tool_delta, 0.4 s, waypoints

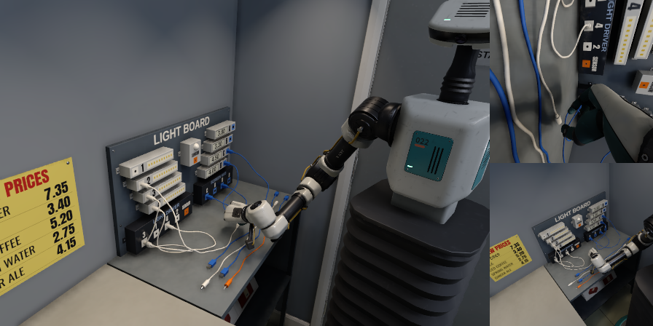R 13 665 1049, 16 64 75, -97 -3 23, 12, tips 15 28 124, 15 65 126, 6 44 74, -10 41 66, -22 39 59. Base. Camera 701, 2 38 93, 100 -6 0

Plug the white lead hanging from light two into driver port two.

R514500520501500501501t500500500i500500499m500500500r500500499l501500499 B500500500
